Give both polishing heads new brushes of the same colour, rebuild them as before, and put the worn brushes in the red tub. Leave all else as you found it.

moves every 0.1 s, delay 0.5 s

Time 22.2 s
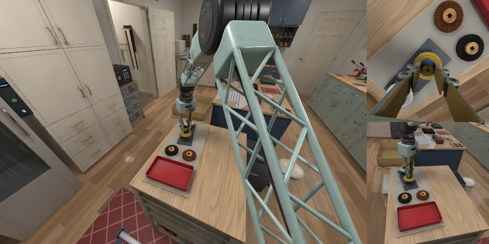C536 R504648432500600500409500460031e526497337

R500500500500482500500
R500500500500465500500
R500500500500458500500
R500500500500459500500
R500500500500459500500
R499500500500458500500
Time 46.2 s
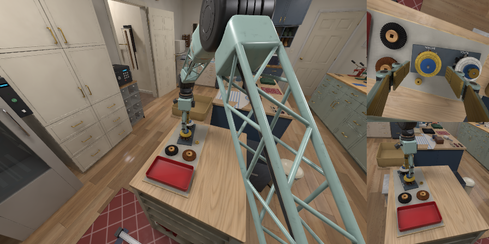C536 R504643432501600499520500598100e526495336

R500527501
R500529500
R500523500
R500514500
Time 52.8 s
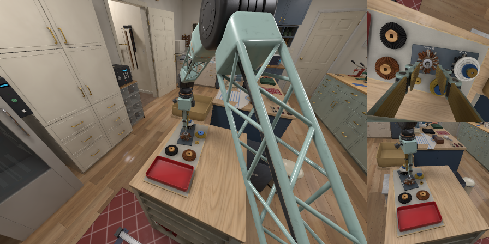C536 R504642432501600501519499598046e526494335

R500534501
R500529500
R500518500
R500509499
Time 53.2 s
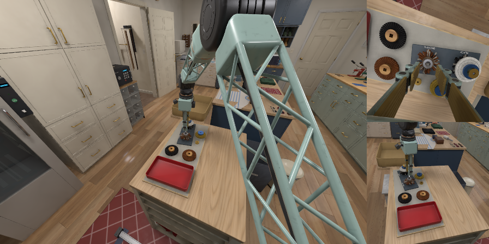C536 R504646432500600500519500598046e526496336

R500505500
hold
hold
R500500500500500500480
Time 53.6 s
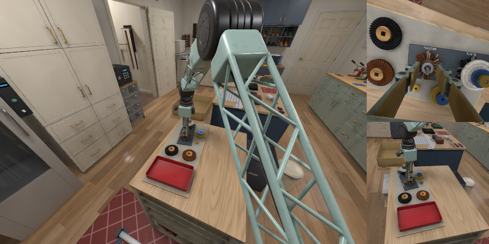C536 R504658432500600500519500598046e525501341

hold
hold
hold
hold
hold
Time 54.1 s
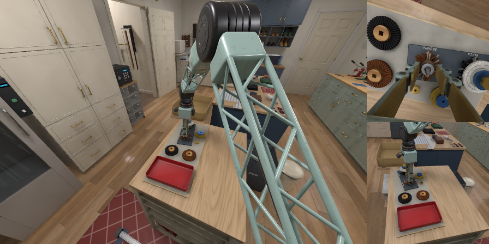C536 R504659432500600500519500598046e525502341

hold
R500499500500500500490
hold
R500500500
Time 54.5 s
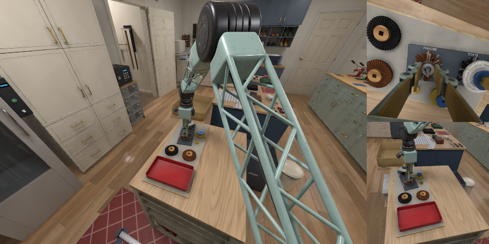C536 R504659432500600500519500598033e525502341

hold
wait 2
R500486500
R500472500
R500461499
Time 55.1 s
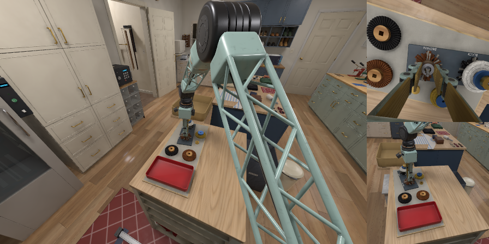C536 R504659432500600500519500598032e525502341

R500462499
R501470491
R503483480499500500500
R504500466
R506511453
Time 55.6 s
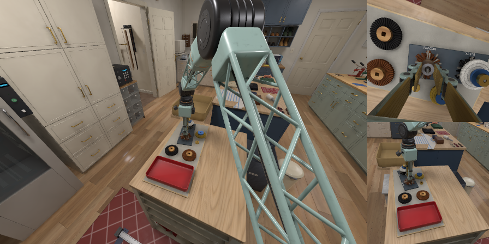C536 R504653432500600501519499598032e525499339

R506518448
R506520448
R506520448
R506519450
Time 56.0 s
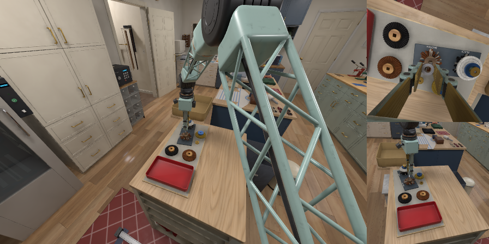C536 R505641428500600501519499598032e527491332

R505515459
R504511472
R502506486
hold
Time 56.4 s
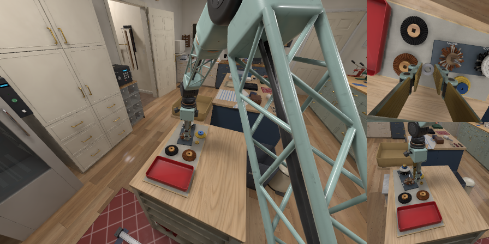C536 R507648405500600502519498598032e528480320

R500500500
hold
R500502500
R500511500
